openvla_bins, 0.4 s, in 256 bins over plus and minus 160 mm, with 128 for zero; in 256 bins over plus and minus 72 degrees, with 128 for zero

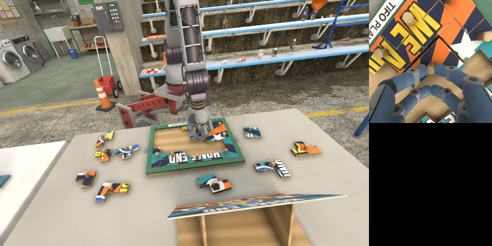R 69 49 730, 11 77 63, 78 33 -53, 8, tips 19 -12 146, 18 13 146, -18 6 144, -18 -5 144. Base. Camera 1335, -8 -79 -61

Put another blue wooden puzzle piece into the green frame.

130 128 131 128 128 128 15 128 119 131 128 141 134 128 136 131 128 120 131 128 128 128
